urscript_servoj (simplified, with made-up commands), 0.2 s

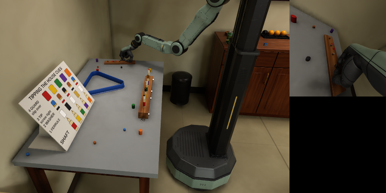R joints 30 26 71 2 -58 -4, 681 -323 13, 3 -2 -100, 89 -46 3, 11, tips 22 35 129, 23 78 131, 8 52 89, -13 48 80. Torso joints 693. Base. Camera 345 1323 767, 9 -83 -55, -99 -11 1
servoj([0.5316, 0.4455, 1.2379, 0.0403, -1.0041, -0.0624])
rq_move(230)
set_thumb([0.022, 0.035, 0.129])
set_index([0.023, 0.078, 0.131])
set_middle([0.008, 0.052, 0.089])
set_ring([-0.013, 0.048, 0.080])
set_torso([0.693])
set_base([0.000, 0.000, 0.0000])

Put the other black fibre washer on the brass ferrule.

servoj([0.5315, 0.4463, 1.2272, 0.0403, -0.9935, -0.0626])
set_thumb([0.022, 0.034, 0.129])
set_middle([0.008, 0.053, 0.089])
set_ring([-0.013, 0.048, 0.079])
set_base([0.000, 0.000, 0.0001])
